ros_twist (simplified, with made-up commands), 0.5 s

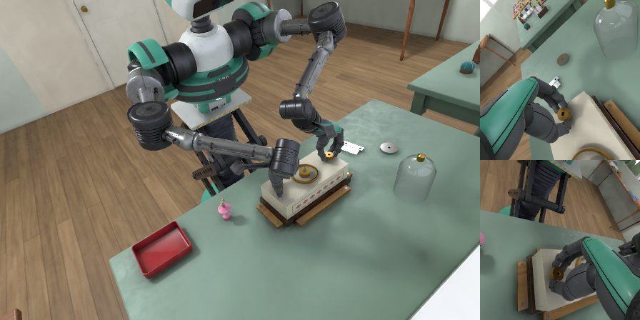R 519 -103 92, 0 0 -100, -83 56 0, 21, tips 15 28 125, 25 64 126, 7 64 125, -11 43 56, -22 42 51. L 517 95 92, 0 0 -100, -6 -100 0, 20, tips 15 -26 124, 24 -63 126, 6 -60 125, -10 -43 56, -22 -42 51. Base. Camera 966 -426 674, -68 35 -64, 56 81 -16

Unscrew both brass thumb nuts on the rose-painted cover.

right_twist: {linear: {x: 0.003, y: 0.000, z: 0.000}, angular: {x: -0.01, y: -0.02, z: -1.65}}
right_gripper: {position: 0.028}
right_thumb: {thumb_x: -0.001, thumb_y: -0.005, thumb_z: 0.000}
right_index: {index_x: -0.002, index_y: 0.008, index_z: 0.000}
right_middle: {middle_x: -0.001, middle_y: 0.008, middle_z: 0.000}
right_ring: {ring_x: 0.000, ring_y: -0.002, ring_z: 0.008}
right_little: {little_x: 0.001, little_y: -0.005, little_z: 0.005}
left_twist: {linear: {x: 0.003, y: 0.000, z: 0.001}, angular: {x: -0.01, y: 0.00, z: -1.63}}
left_gripper: {position: 0.026}
left_thumb: {thumb_x: 0.000, thumb_y: -0.001, thumb_z: 0.000}
left_index: {index_x: 0.000, index_y: -0.007, index_z: 0.000}
left_middle: {middle_x: 0.000, middle_y: -0.011, middle_z: 0.000}
left_ring: {ring_x: 0.001, ring_y: -0.001, ring_z: 0.006}
left_little: {little_x: -0.001, little_y: 0.000, little_z: 0.006}
cmd_vel: {linear: {x: 0.000, y: 0.000}, angular: {z: 0.000}}
